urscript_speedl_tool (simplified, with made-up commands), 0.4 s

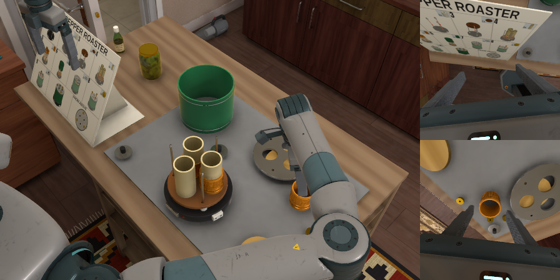R 242 934 685, 21 98 -2, 6 1 100, 81. L -451 758 998, 0 100 0, 84 0 -54, 128. Base. Camera 1056, -1 75 66, 100 1 0

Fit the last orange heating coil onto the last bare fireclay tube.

right: speedl(in_tool([-0.012, 0.001, 0.020, -0.01, -0.03, 0.00]), a=5)
right: rq_move(94)
left: speedl(in_tool([0.000, 0.001, 0.000, 0.00, 0.00, 0.00]), a=5)
left: rq_move(0)
set_base([0.000, 0.000, 0.000])
